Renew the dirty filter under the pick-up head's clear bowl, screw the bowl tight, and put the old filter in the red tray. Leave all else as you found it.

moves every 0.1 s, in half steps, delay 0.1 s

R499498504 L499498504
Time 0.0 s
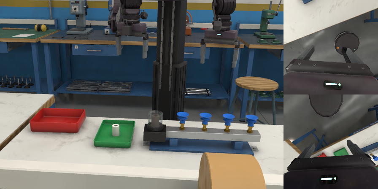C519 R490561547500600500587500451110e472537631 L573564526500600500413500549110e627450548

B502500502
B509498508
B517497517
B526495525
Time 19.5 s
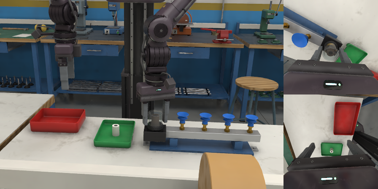C519 R442569478500600500493500600110e384469511 L512597466500600500405500469056e559471480

hold
hold
L503498505
hold
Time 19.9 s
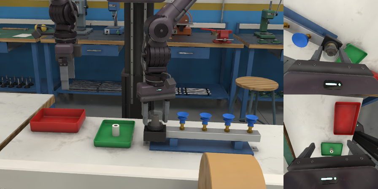C519 R442569478500600500493500600110e384469511 L512597466500600500405500468056e559471480

hold
L501498503
hold
L501498503500500500483
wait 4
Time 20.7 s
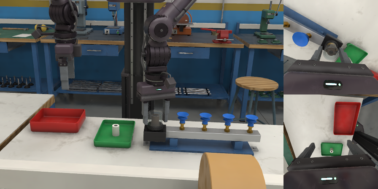C519 R442569478500600500493500600110e384469511 L512597466500600500405500468055e559471480

hold
L503500503500498500500
L503500503500476500500
L503500503500446500500
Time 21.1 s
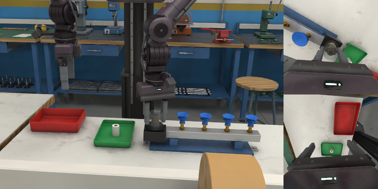C519 R442569478500600500493500600110e384469511 L511597466500600500406500465044e559471480

L503500503500420500490
L505500504500402500500
L505500504500392500500
L507500504500390500500
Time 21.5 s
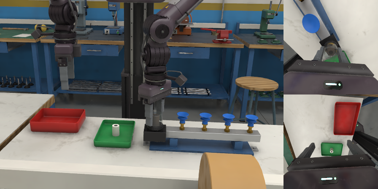C519 R442569478500600500493500600110e384469511 L511597466500600500445500416044e564476482

L508500507500390500500
L508500507500388500500
L508500509500388500500e515528511
L509500511500390500500
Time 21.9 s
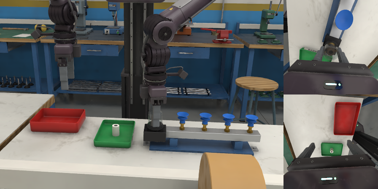C519 R442569478500600500494500600110e384469511 L511597465500600500526500403044e569483484

L509500511500390500500
L508500513500390500500
L508500515500390500500
L505500516500392500500
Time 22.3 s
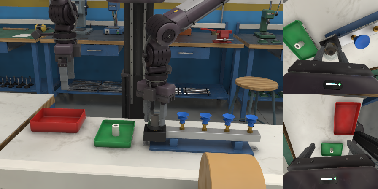C519 R442569478500600500493500600110e384469511 L511597464500600500584500446044e572489487

L505500516500392500500
L503500518500390500500
L501500517500390500500
L501500517500392500500
